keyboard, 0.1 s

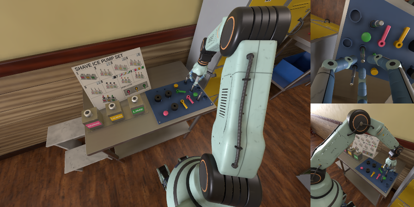R 273 593 570, 0 100 1, -98 0 -22, 27, tips 0 -22 147, 18 10 146, -19 11 147. Base. Head -21 57. Camera 703, 0 84 55, 100 0 0

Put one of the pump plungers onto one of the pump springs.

> f3
